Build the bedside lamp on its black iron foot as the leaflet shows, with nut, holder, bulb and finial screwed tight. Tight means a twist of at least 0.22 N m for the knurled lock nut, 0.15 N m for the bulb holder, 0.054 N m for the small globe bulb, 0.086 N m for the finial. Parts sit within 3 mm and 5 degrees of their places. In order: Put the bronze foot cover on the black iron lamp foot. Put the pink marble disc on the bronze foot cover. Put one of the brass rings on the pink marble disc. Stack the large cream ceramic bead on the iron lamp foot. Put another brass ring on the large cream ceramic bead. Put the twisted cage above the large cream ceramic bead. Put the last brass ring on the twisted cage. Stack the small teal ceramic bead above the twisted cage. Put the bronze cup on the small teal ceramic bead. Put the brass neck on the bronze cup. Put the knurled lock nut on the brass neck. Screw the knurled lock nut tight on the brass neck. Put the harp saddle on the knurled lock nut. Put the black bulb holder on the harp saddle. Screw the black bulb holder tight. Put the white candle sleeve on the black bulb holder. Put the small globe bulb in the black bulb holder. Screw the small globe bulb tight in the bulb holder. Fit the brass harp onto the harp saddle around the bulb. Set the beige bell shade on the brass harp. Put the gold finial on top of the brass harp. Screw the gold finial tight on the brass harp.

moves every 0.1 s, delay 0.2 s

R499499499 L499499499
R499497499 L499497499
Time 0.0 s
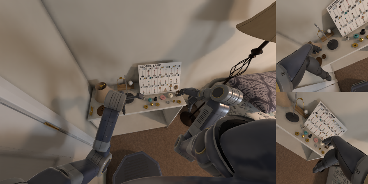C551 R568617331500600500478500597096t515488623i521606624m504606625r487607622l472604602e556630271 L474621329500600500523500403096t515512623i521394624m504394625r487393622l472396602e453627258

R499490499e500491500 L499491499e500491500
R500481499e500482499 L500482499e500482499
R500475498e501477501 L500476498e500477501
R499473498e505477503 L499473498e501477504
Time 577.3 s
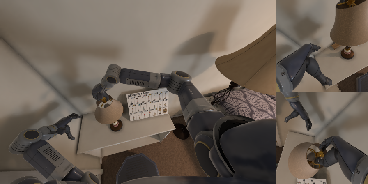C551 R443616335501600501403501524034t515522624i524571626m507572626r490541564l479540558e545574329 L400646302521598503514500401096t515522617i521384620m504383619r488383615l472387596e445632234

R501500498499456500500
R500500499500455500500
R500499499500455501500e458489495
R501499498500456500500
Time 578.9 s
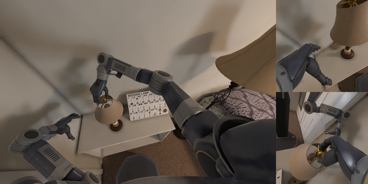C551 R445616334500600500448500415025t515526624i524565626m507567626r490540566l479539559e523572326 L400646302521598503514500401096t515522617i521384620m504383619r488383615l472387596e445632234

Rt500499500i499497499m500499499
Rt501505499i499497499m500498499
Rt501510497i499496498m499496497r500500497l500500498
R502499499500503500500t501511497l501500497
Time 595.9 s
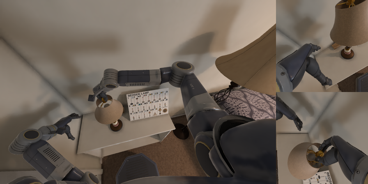C551 R443616336500600500414500551021t515527625i524562626m506563626r490540566l479539559e545564331 L400646302521598503514500401096t515522617i521385620m504383619r488383615l472387596e445632234

Rt504531488r500500497
Rt503531488i497482494m499485494r500500497l501501498 Li500496497
Rt503527490i497484494m500487494l501501498 Li500496497
Rt502522493i497487496m501490496r500500497l501501498 Li500496497
Rr500500497l500500498 Li500496497
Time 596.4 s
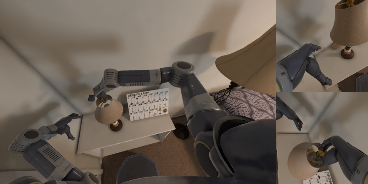C551 R443616336500600500414500551017t515530624i525561626m505562625r491540562l479539556e545564331 L400646302521598503514500401096t515522617i521385620m504383619r488383615l472387596e445632234

Rl500500498 Li500496497
Rm500491496r499501498l500500498 Li500496497
Li500497497
R501499499500504500500 Li500497497
R501499499500511500500r500501499l500501499e492495500 Li500497497
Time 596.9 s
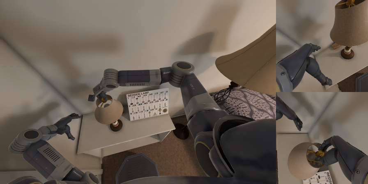C551 R443616336500600500414500551017t515529624i524561626m506562625r491540558l479540553e545564331 L400646302521598503514500401096t515522617i521385620m504383619r488383615l472387596e445632234

R501499499500516500500 Li501496497
R501499498500518500500
R501499499501514500500t506523492r500501499l500501499
R501499499501507500500t508526491i497487495m499488495 Li500496497
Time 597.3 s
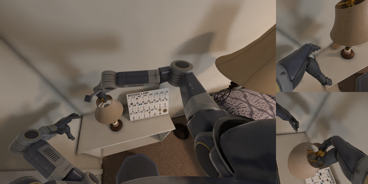C551 R443616336500600500422500563017t513529624i524561626m506562625r490541557l478541552e542562331 L400646302521598503514500401096t515522617i521386620m504383619r488383615l472387596e445632234

Rt510528489i497485494m499486494r500501499 Li500496497
Rt510531488i497484494m499484493r499501499 Li500496497
Li500496497
Rt506516495i498492497m500492497r500501500 Li500496497
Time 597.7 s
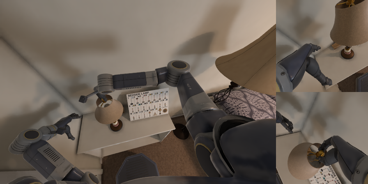C551 R443616336500600500431499572017t510530624i524560626m506563625r490542556l478542551e540562331 L400646302521598503514500401096t515522617i521385620m504383619r488383615l472387596e445632234

Rt500499500i499500500m500500501r501500500 Li500496497
Rt500498500i499502500m500502500 Li500496497
Rt500498500i499503500m500503500r500499500 Li500496497
R501500499499493500500t501497500i500504500m500504500 Li500497497
R501500499499481500500t502493500i500510500m500507500r500499502l500499501e513499501 Li500497497
R502499499500473500500t503494500i500510499r500499504l501497503 Li501497497
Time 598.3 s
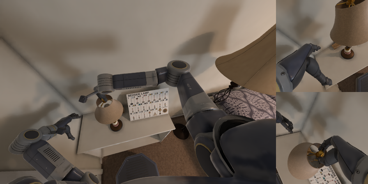C551 R443616336500600500431500573022t510527624i524562626m506565626r491542556l478542551e540562331 L400646302521598503514500401096t515522617i521385620m504383619r488383615l472387596e445632234

R502499499500471500500t503498500i499506499l500498504 Li501496497
R501499499500478501500t503501500r500499507l501498506
R501499499501489501500 Li500496497
Rl501500504 Li500496497
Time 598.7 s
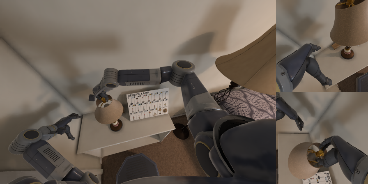C551 R443616335501600500410501544036t513521624i524572625m506571626r491541559l479540553e545563331 L400646302521598503514500401096t515522617i521386620m504383619r488383615l472387596e445632234

Rr499500502l500500502 Li500496497
Rr499500502 Li500496497
Rl500500501 Li500496497
Rt501504500i500497500m500495499r500500501 Li500496497
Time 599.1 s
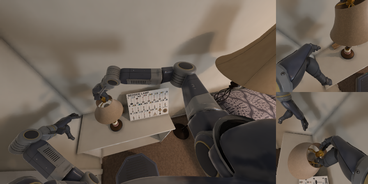C551 R443615335500600500406500535034t514522624i523572625m506572626r490540565l479539559e547564331 L400646302521598503514500401096t515522617i521385620m504383619r488383615l472387596e445632234

Ri500496500m500494499 Li500496497
Rt500504500 Li500496497
Rt500504500i500496500m500495500 Li500496497
Ri500497500m500496500 Li501496497
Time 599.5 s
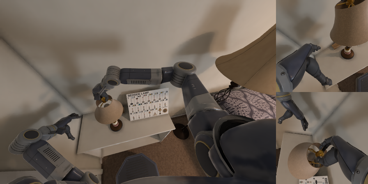C551 R443615335500600500406500535027t515526624i523569625m506567625r490540566l479539559e547564331 L400646302521598503514500401096t515522617i521385620m504383619r488383615l472387596e445632234

Rt500504500i500496500m500496500 Li501497497
Rt500499500i500496500m500501500 Li501497497
Li500497497
Ri500496500 Li500496497
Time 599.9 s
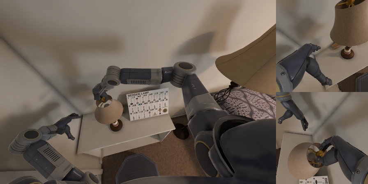C551 R443615335500600500406500535022t515528625i523565625m506564625r490540566l479539559e547564331 L400646302521598503514500401096t515522617i521385620m504383619r488383615l472387596e445632234

Rt501508499i500499500m500496499 Li500496497
Rt502519495i499495498m500491497r500500497l500500498 Li500496497
R501500500t501517495i499496498m500492497l501500497 Li500496497
Rt501517495i499493497m500492497r500500497 Li500496497
Rt501519494i499491497m500490496r500500497l501501497 Li500496497
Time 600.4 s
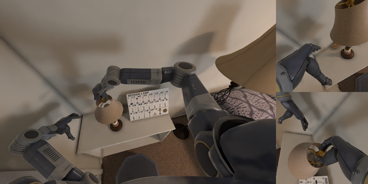C551 R443615336500600500406500535019t515529624i524563625m506564625r490540565l479539559e547564331 L400646302521598503514500401096t515522617i521385620m504383619r488383615l472387596e445632234

Rt502520494i498490497m500489496r500500497
Rl500500498
Rr500500497l500500498
Rt502520493l500500498
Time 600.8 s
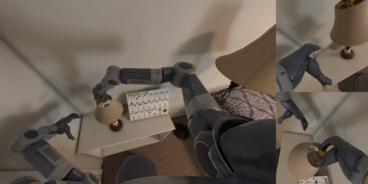C551 R443616336500600500406500535018t515530624i524563625m506564625r490540561l479540555e547564331 L400646302521598503514500401096t515522617i521385620m504383619r488383615l472387596e445632234

hold
Rr500501498l500501498
R501499499500501500500
R501499499500508500500
R501499498500515500500i499490497r500501499l500501499e494494500
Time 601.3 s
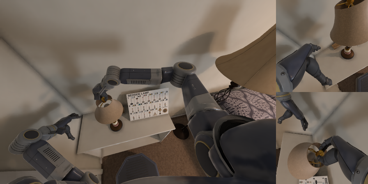C551 R443616336500600500406500535018t515530624i523563625m507564625r490541558l478541552e547564331 L400646302521598503514500401096t515522617i521385620m504383619r488383615l472387596e445632234

R501500498500518500500 Le500499501
R501500499500518500500t504521493m499488495r500501499e489495500
R502499499500518500500t506524491i498490496m499486494r499501499
R502499500500517500500t508527490i498489496m499484493
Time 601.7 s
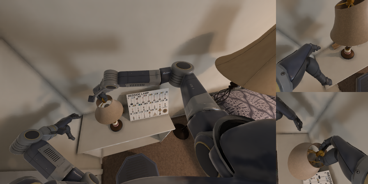C551 R443616335499600500416500555018t512530624i524562625m507564625r490542557l478542551e544563331 L400647302521598503514500401096t515522617i521385620m504383619r488383615l472387596e445632234

R501499500500511500500t510529489i498489496r500501499
Rm498483492
R502499500t512529488
R502499500500501500500
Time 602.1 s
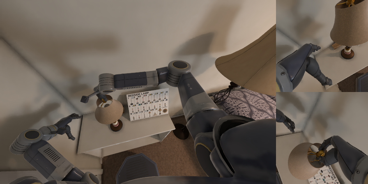C551 R443616336500600500428500570017t510530624i524560624m508564625r490542556l478542551e541563331 L400647302521598503514500401096t515522617i521385620m504383619r488383615l472387596e445632234

hold
R502499499500502500500t513529488
R502499499500507500500
R501499499500512500500e488496499
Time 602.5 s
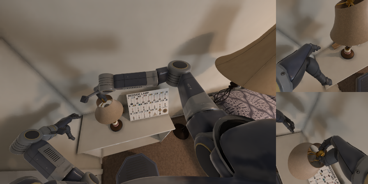C551 R443616336500600500429500570017t510531623i524560624m506564625r490543556l478542551e541563331 L400647302521598503514500401096t515522617i521385620m504383619r488383615l472387596e445632234

R501499499500510500500t514528488i497489496
hold
hold
hold
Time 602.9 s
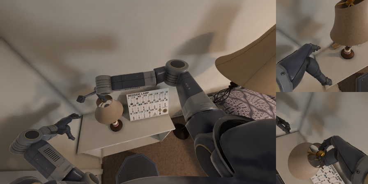C551 R443616336499600500437500578016t511531623i524561624m506564625r490543556l478542551e538561330 L400647302521598503514500401096t515522617i521385620m504383619r488383615l472387596e445632234

Rt508515496i498494498m500491497
R501499499500500499500t499500500i500499500m500499500
Rt500499500i500502500m500501500
R502500499500501500500t500498500i500503500m500503500
R502500499t501498500i500504500m500504500
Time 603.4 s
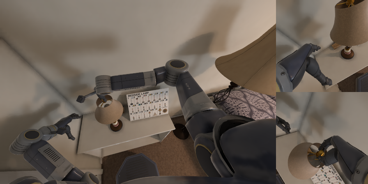C551 R443616336500600500437500578018t511530624i524561625m506565626r490543556l478542551e538561330 L400647302521598503514500401096t515522617i521385620m504383619r488383615l472387596e445632234

Rt502492500i500508500m500508500r500499502l500499501
Rt503493500i500509500m500505499r500498506l501497503
Rt503495500i499506500r500499504l500499504
Rr500499503l500499503
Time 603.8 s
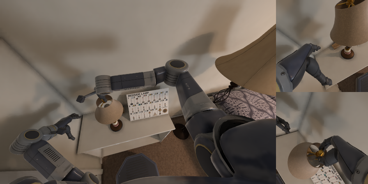C551 R443616336500600500438500578027t511526624i524566625m506569626r490543556l478542551e538561330 L400647302521598503514500401096t515522617i521385620m504383619r488383615l472387596e445632234

Rt502500501m500500501r500499505l500501504
Ri500500501m500500501l501499504
Rr500500504l501499504
hold
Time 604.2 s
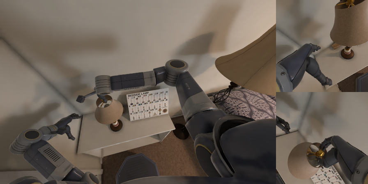C551 R443616336500600500438500578036t514521624i524572625m506572625r490541560l478540555e538561330 L400647302521598503514500401096t515522617i521385620m504383619r488383615l472387596e445632234

R501499499r500500501
hold
R500498499
hold
hold
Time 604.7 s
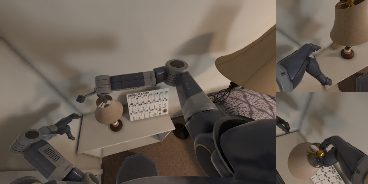C551 R443616336500600500438500578036t515521625i524572626m506572626r490540566l479539559e538561330 L400647302521598503514500401096t515522617i521385620m504383619r488383615l472387596e445632234

hold
R501491499
R503482499
R511477501498500503500
R521477504496501506500e531494503
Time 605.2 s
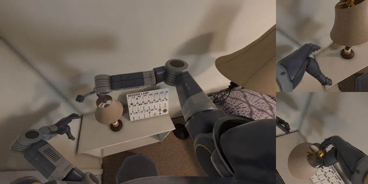C551 R443616336500600500438500578036t515521625i524572626m506572626r490540566l479539559e537561330 L400647302521598503514500401096t515522617i521385620m504383619r488383615l472387596e445632234

R535482507493501509500e550503500
R546490511490501512500e564517494
R547501512489502514500e568526487
R543512511489502515500e561534479
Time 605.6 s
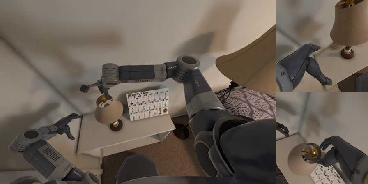C551 R449605337494600496438500579036t515521625i524572626m506572626r490540566l479539559e551558331 L401646302521598503514500401096t515522617i521385620m504383619r488383615l472387596e445632234

R537521510489501515500e553539473
R532529510489501514500
R530534509489501514500
R529534510490502514500
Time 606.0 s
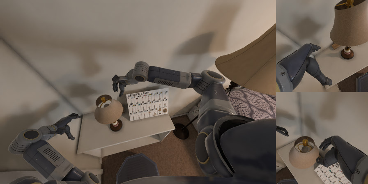C551 R468609342470593478441499580036t515521625i524572626m506572626r490540566l479539559e577573322 L400646302521598503514500401096t515522617i521385620m504383619r488383615l472387596e444632234

R525529509491502512500
R519522506493501509500
R510513502497500505500
R503505500499500502500
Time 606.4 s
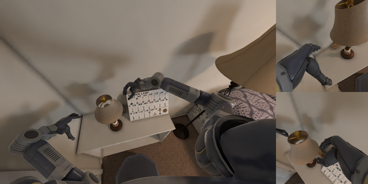C551 R480623347451580466443500582036t515521625i524572626m506572626r490540566l479539559e590591306 L400646302521598503514500401096t515522617i521385620m504383619r488383615l472387596e444632234

R500501499
hold
hold
hold
